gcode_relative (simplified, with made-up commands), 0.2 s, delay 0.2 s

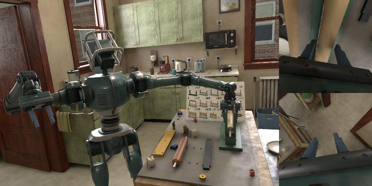R 532 -386 387, 62 17 -76, 26 -97 0, 45. L 430 638 117, 0 1 -100, -72 -70 0, 55. Base. Camera 1409 -360 655, -90 38 -23, 41 91 -10

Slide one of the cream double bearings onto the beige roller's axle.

T2 G91 G1 X0.1 Y0.3 Z47.8 A-0.5 B0.0 C0.5 S54.5
